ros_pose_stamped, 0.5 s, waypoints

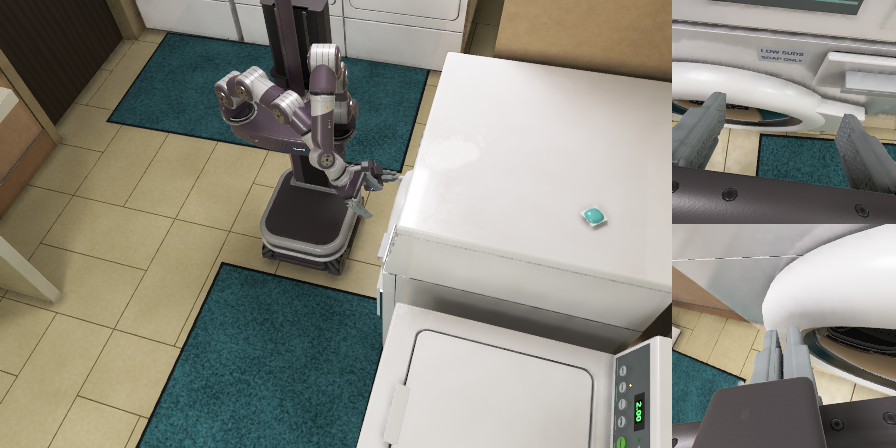R 144 412 747, -56 66 -51, 83 48 -29, 6. L 363 398 887, -2 65 -76, 100 -6 -8, 94. Camera 1343 684 2280, -52 -22 -83, -29 95 -7
right_pose: {position: {x: 0.1437, y: 0.4115, z: 0.7475}, orientation: {x: -0.496, y: -0.713, z: -0.127, w: 0.480}}
right_gripper: {position: 0.0064}
left_pose: {position: {x: 0.3631, y: 0.3978, z: 0.8873}, orientation: {x: -0.691, y: -0.633, z: -0.226, w: 0.263}}
left_gripper: {position: 0.0940}

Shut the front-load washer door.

right_pose: {position: {x: 0.1770, y: 0.3535, z: 0.7632}, orientation: {x: -0.493, y: -0.715, z: -0.127, w: 0.480}}
right_gripper: {position: 0.0882}
left_pose: {position: {x: 0.3641, y: 0.3947, z: 0.8881}, orientation: {x: -0.688, y: -0.635, z: -0.226, w: 0.268}}
